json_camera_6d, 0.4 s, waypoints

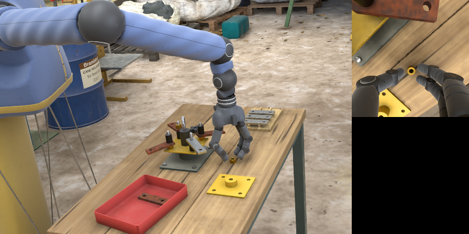R 187 123 1725, 12 92 37, 93 -24 29, 28, tips 0 -25 176, 15 26 178, -15 25 177. Base. Camera 816, -12 -92 -37
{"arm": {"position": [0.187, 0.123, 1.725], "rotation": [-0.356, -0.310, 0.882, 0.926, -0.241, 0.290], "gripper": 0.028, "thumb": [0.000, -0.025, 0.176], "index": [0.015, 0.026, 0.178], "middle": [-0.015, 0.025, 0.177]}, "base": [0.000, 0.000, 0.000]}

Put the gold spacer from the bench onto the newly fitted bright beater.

{"arm": {"position": [0.188, 0.134, 1.731], "rotation": [-0.356, -0.310, 0.882, 0.926, -0.243, 0.288], "gripper": 0.028, "thumb": [0.000, -0.026, 0.176], "index": [0.015, 0.025, 0.178], "middle": [-0.015, 0.025, 0.178]}, "base": [0.000, 0.000, -0.001]}
